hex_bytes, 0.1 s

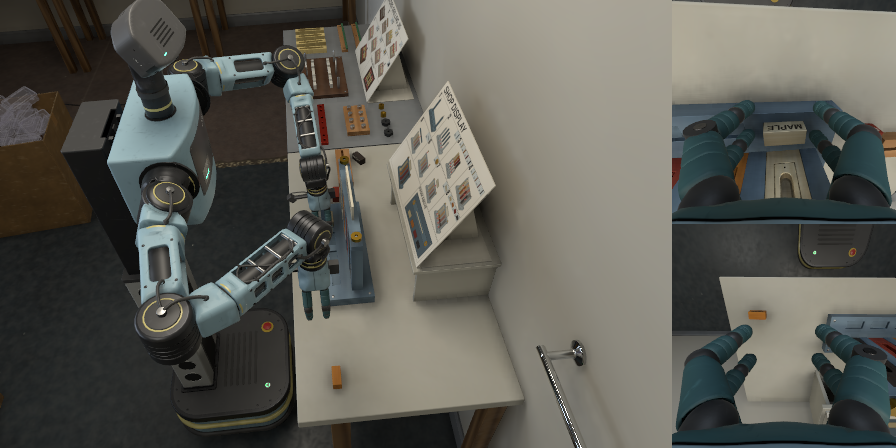R -79 940 651, -1 100 0, -10 0 99, 65, tips 19 -41 131, 19 40 131, -19 41 131, -19 -41 131. L -83 1132 1083, 6 99 10, -10 -10 99, 60, tips 18 38 131, 19 -38 131, -19 -42 131, -19 38 131. Base. Camera 1180, -3 73 68, 100 4 0

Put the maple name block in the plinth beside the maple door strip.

8037A28BA7F87DE8116A780080080080080080080080080080080080081083572C8047F48297568008008008008008008008257FF800800800800800800
